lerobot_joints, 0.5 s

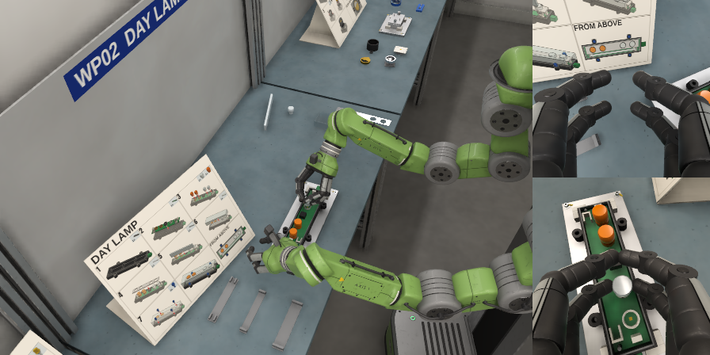R joints 16 -19 72 58 80 -112 64, 571 -159 73, 42 60 -68, 82 -57 0, 0, tips 18 -8 143, 18 5 142, -18 18 146, -18 -16 146. L joints 0 9 45 65 63 -96 80, 686 61 117, 54 -54 -64, -71 -71 1, 21, tips 18 19 147, 18 -18 147, -18 -18 146, -18 18 147. Torso joints 665. Base. Camera 568 762 1172, 9 -67 -74, -100 -8 -5
{"right_j1.pos": 16.2, "right_j2.pos": -18.8, "right_j3.pos": 71.8, "right_j4.pos": 58.2, "right_j5.pos": 80.1, "right_j6.pos": -111.7, "right_j7.pos": 64.2, "right_grip.pos": 0, "right_thumb_x.pos": 18.4, "right_thumb_y.pos": -8.3, "right_thumb_z.pos": 143.4, "right_index_x.pos": 18.4, "right_index_y.pos": 4.8, "right_index_z.pos": 142.2, "right_middle_x.pos": -18.4, "right_middle_y.pos": 17.6, "right_middle_z.pos": 146.0, "right_ring_x.pos": -18.4, "right_ring_y.pos": -15.9, "right_ring_z.pos": 145.9, "left_j1.pos": 0.1, "left_j2.pos": 8.8, "left_j3.pos": 45.0, "left_j4.pos": 64.9, "left_j5.pos": 62.7, "left_j6.pos": -96.3, "left_j7.pos": 80.3, "left_grip.pos": 16, "left_thumb_x.pos": 18.4, "left_thumb_y.pos": 18.6, "left_thumb_z.pos": 146.6, "left_index_x.pos": 18.4, "left_index_y.pos": -18.0, "left_index_z.pos": 146.7, "left_middle_x.pos": -18.4, "left_middle_y.pos": -18.1, "left_middle_z.pos": 146.5, "left_ring_x.pos": -18.4, "left_ring_y.pos": 18.4, "left_ring_z.pos": 146.6, "t1.pos": 665.3, "forward.pos": 0.0, "left.pos": 0.0, "turn_left.pos": 0.0}

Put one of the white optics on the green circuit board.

{"right_j1.pos": 16.2, "right_j2.pos": -19.4, "right_j3.pos": 71.2, "right_j4.pos": 59.0, "right_j5.pos": 79.5, "right_j6.pos": -110.6, "right_j7.pos": 63.0, "right_grip.pos": 0, "right_thumb_x.pos": 18.4, "right_thumb_y.pos": -6.7, "right_thumb_z.pos": 142.8, "right_index_x.pos": 18.4, "right_index_y.pos": 2.6, "right_index_z.pos": 141.0, "right_middle_x.pos": -18.4, "right_middle_y.pos": 3.4, "right_middle_z.pos": 140.7, "right_ring_x.pos": -18.4, "right_ring_y.pos": -1.0, "right_ring_z.pos": 140.0, "left_j1.pos": 0.1, "left_j2.pos": 8.8, "left_j3.pos": 45.0, "left_j4.pos": 64.9, "left_j5.pos": 62.7, "left_j6.pos": -96.3, "left_j7.pos": 80.3, "left_grip.pos": 17, "left_thumb_x.pos": 18.4, "left_thumb_y.pos": 18.9, "left_thumb_z.pos": 146.4, "left_index_x.pos": 18.4, "left_index_y.pos": -18.3, "left_index_z.pos": 146.8, "left_middle_x.pos": -18.4, "left_middle_y.pos": -18.9, "left_middle_z.pos": 146.8, "left_ring_x.pos": -18.4, "left_ring_y.pos": 18.9, "left_ring_z.pos": 146.2, "t1.pos": 665.3, "forward.pos": 0.1, "left.pos": 0.1, "turn_left.pos": 0.0}
